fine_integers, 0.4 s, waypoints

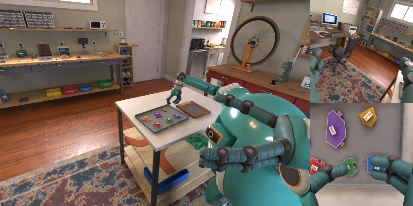R 254 -609 114, 19 -5 -98, -80 -58 -13, 33, tips 0 -28 129, 12 22 130, -12 22 130. L 308 290 539, 90 -43 -7, -40 -88 24, 126, tips 0 75 145, 12 -74 147, -12 -74 147. Base. Camera 425 523 693, -3 -89 -45, -100 1 5
25373,-60898,11383,-27399,14197,-3021,3297,0,-2824,12932,1152,2183,13034,-1151,2183,13034,30776,29019,53934,20022,-1971,17635,12610,0,7515,14544,1151,-7409,14653,-1152,-7409,14653,0,0,0

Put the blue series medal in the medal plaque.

23211,-60391,8923,-27246,15003,-1788,2300,0,-1935,12762,1152,1935,12937,-1152,1935,12937,30767,29024,53942,20021,-1973,17639,12610,0,7515,14544,1152,-7409,14652,-1152,-7409,14652,1,-2,0
